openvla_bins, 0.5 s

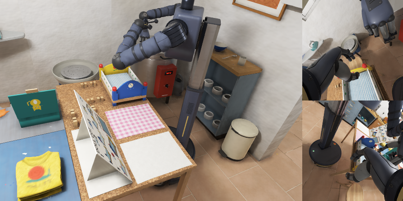R -43 -432 1661, -11 80 58, 21 59 -78, 48, tips 15 15 124, 23 78 125, 7 78 125, -10 40 66, -21 39 60. L -144 -383 1519, -12 80 59, 54 55 -64, 48, tips 15 -15 124, 24 -78 125, 6 -79 126, -10 -40 66, -21 -39 60. Base. Camera 859, 11 -81 -58

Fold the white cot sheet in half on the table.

128 128 128 128 128 128 129 128 128 128 128 128 128 128 128 128 128 128 128 128 128 128 128 128 128 128 128 128 127 128 128 128 128 128 128 128 128 128 128 128 128 128 128 128 102 128 128
